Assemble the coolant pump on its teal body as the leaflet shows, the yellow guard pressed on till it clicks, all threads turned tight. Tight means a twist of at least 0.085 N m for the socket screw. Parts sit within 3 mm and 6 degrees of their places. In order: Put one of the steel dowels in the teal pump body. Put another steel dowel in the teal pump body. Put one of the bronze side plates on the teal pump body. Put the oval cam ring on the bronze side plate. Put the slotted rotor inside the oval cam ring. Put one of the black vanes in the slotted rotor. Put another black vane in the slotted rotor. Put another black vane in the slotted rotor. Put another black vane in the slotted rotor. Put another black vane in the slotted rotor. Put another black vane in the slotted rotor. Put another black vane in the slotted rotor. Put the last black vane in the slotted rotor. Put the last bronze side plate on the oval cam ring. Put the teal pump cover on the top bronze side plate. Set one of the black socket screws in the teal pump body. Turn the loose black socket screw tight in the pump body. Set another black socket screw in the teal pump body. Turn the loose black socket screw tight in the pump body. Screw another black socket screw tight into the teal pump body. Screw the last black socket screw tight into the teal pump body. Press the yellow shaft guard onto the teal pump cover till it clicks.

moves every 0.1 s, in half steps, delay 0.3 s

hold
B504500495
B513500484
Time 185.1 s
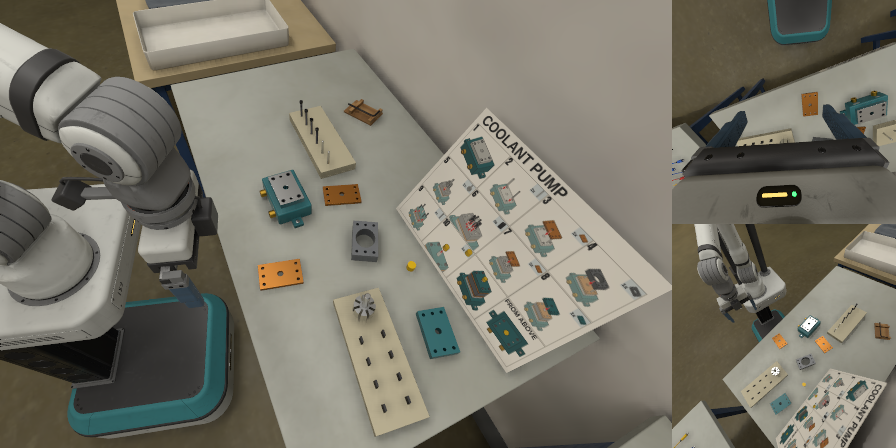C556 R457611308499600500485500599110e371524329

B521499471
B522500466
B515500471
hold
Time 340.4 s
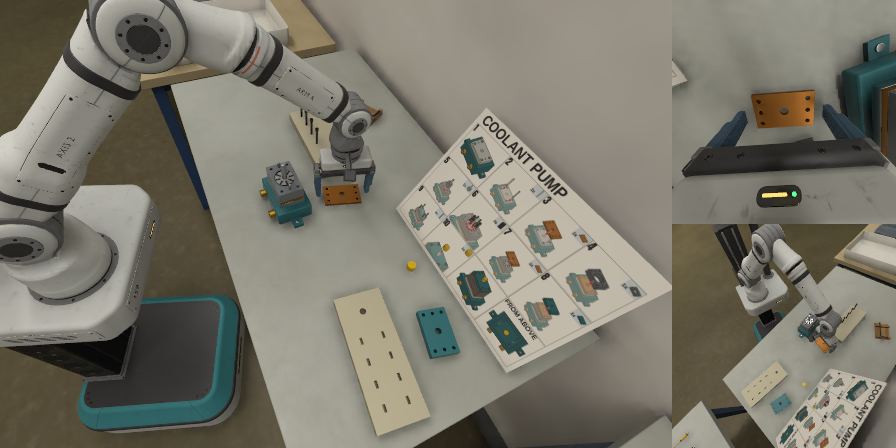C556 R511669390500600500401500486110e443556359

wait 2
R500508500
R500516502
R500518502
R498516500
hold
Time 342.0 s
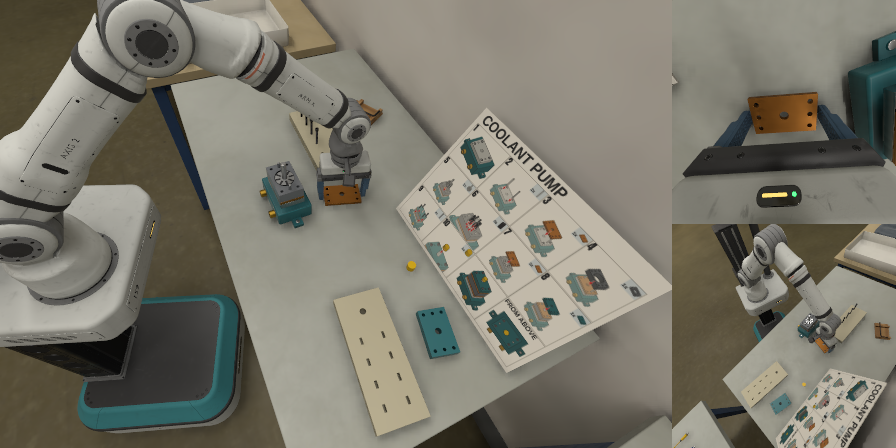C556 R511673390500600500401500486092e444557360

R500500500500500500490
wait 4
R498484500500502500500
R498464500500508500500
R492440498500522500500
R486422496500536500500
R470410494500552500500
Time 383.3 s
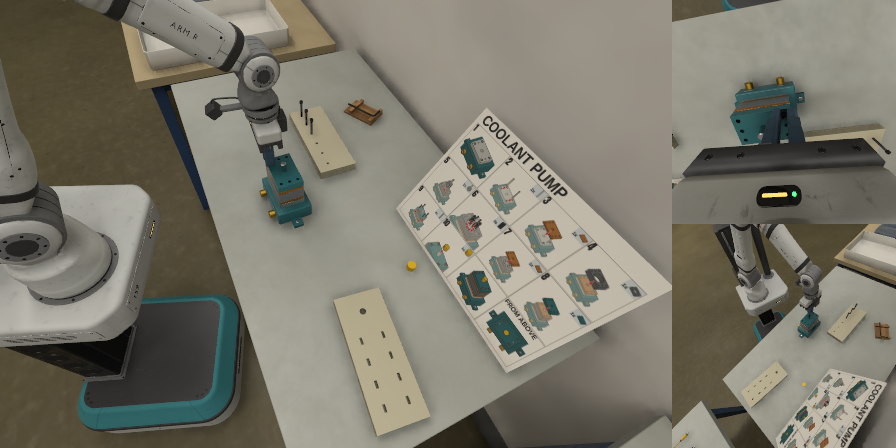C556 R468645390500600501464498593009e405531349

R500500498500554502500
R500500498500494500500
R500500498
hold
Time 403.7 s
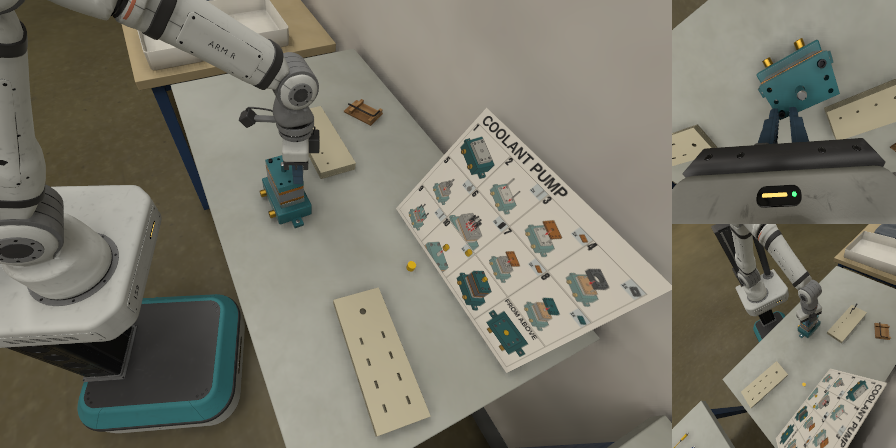C556 R485645378500600500496500600014e415534348

R532500500
R520500516
R496500520
R470500514
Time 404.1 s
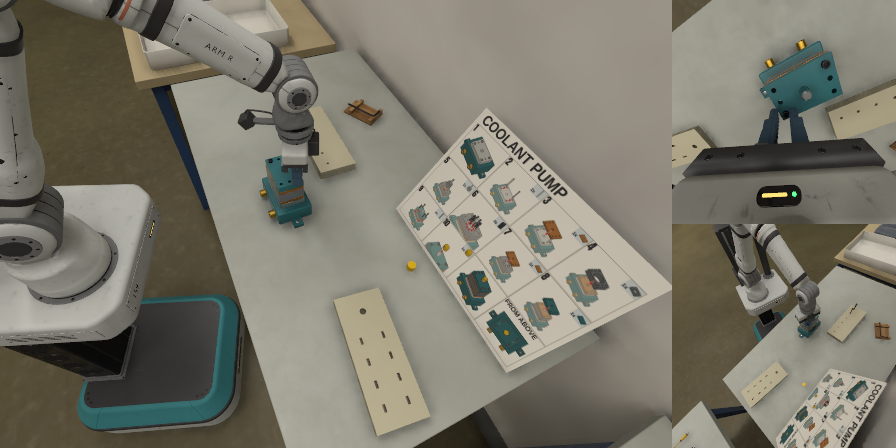C556 R486645377499600501496498600014e415534346

R466500500
R480500484
R500500484
R514498500
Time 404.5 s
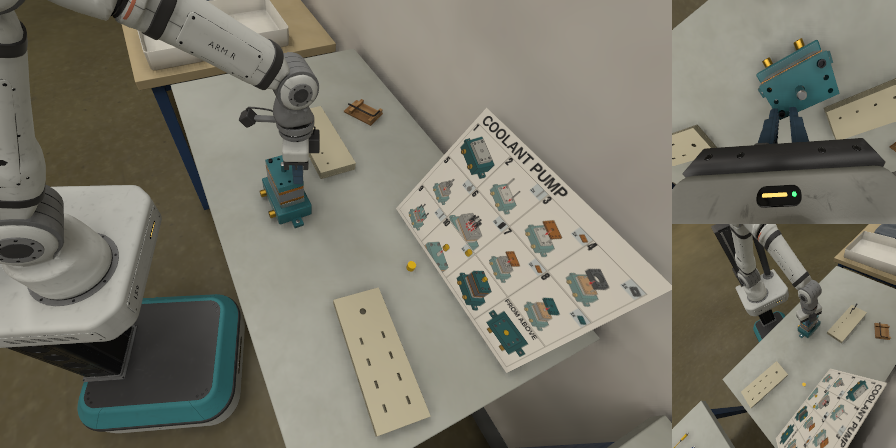C556 R485645378500600500496500600014e415534348

R518498506
hold
hold
hold
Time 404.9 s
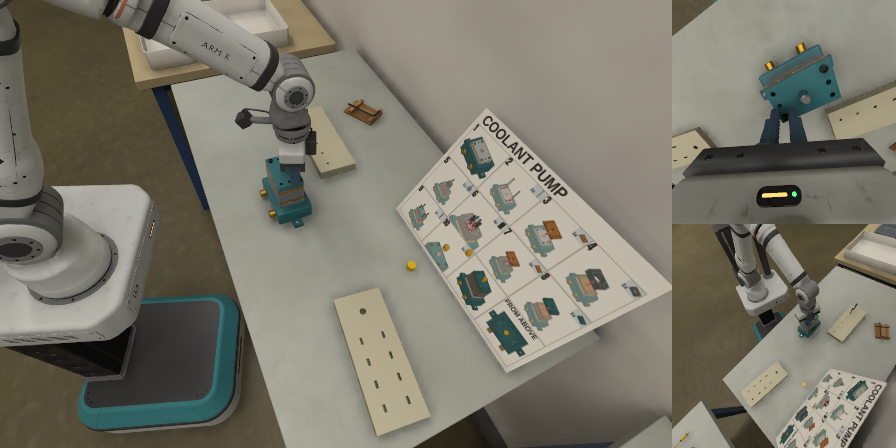C556 R485644377500600501496499600012e414533346

R500500500500500500487
hold
hold
hold
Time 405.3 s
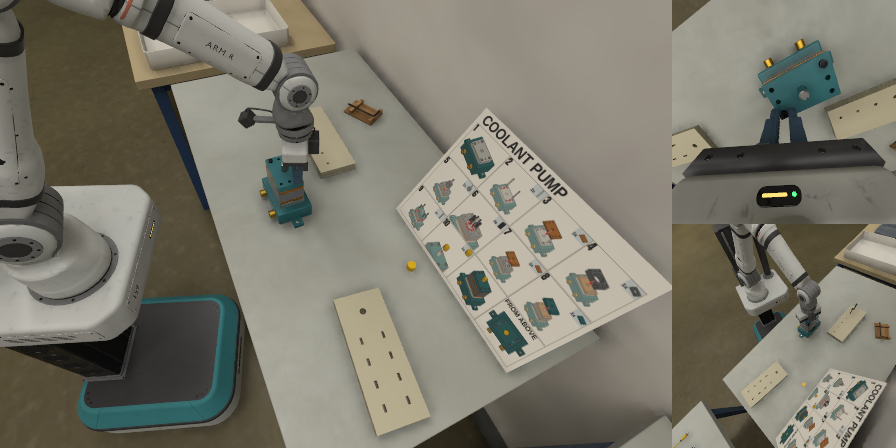C556 R485645378500600501496499600012e415534347

hold
R500500500500518500500
R500500500500546500500
R500500500500562500500
R498500500500566500500
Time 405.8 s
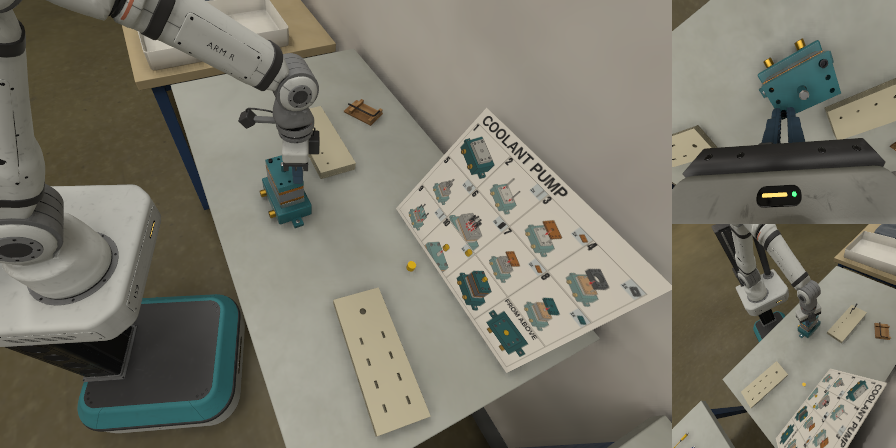C556 R486645378500600501496499600008e415534347

R498500500502556500500
R500500500502538500500
R500500500500528500500
R500500500500524500500
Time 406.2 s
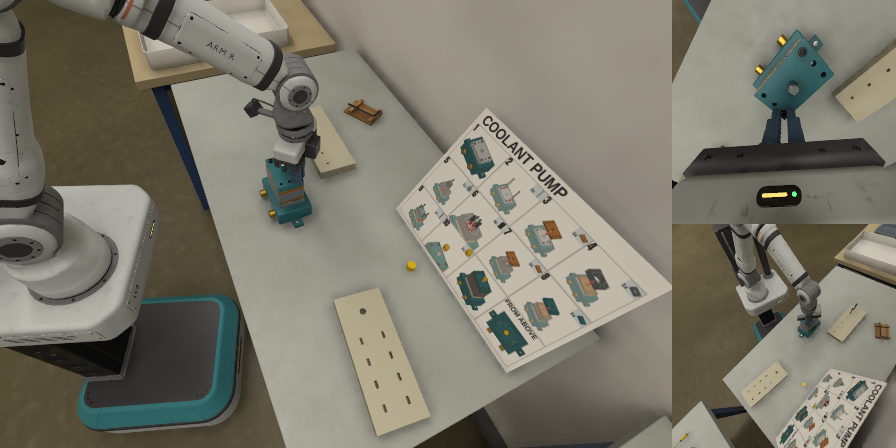C556 R485645378500600500536500593008e415534347

R500498500500522500500
R500498500500522500500
R500498500500524500500
R500500500500496500500
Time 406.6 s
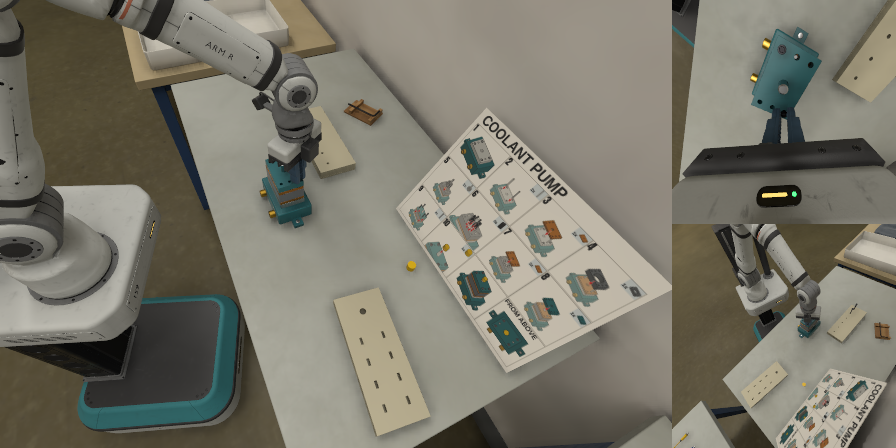C556 R485645378500600501557499582008e415534347

hold
hold
hold
hold
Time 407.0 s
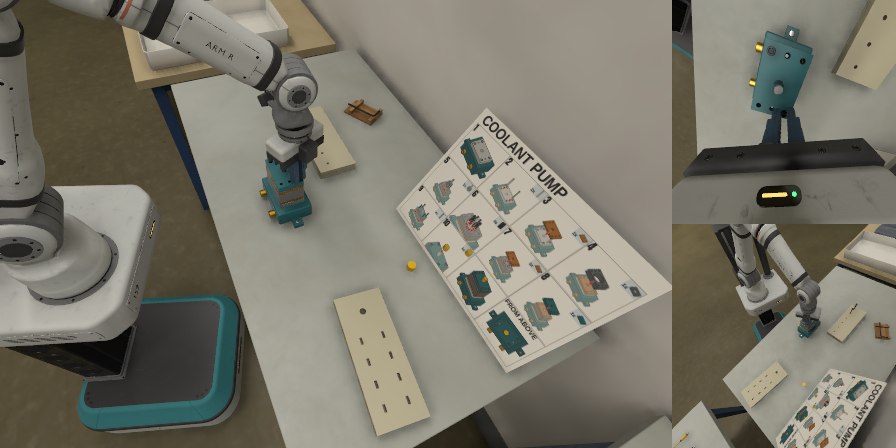C556 R485645378500600500565500576008e415534347

R500500500500530500500
R500500500500560500500
R500500500500572500500
R500500500502574500500
R500500500502574500500
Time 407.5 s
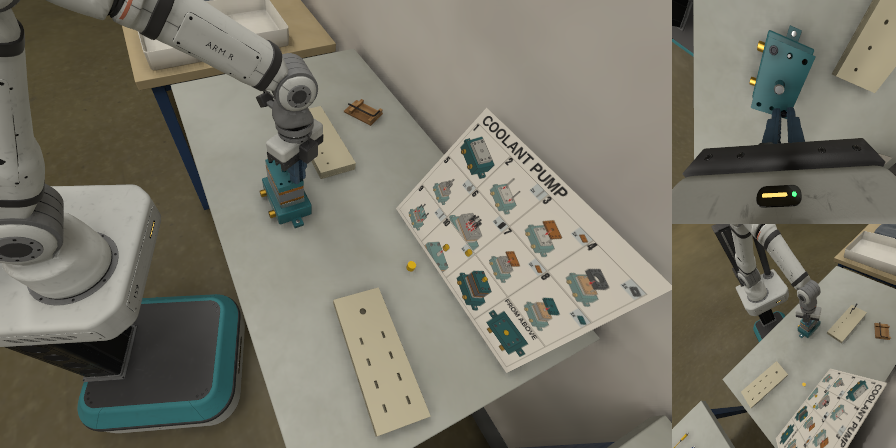C556 R485645378500600500569500572008e415534347

R500500500500574500500
R500500500500572500500
R500500500502568500500
R500500500502544500500
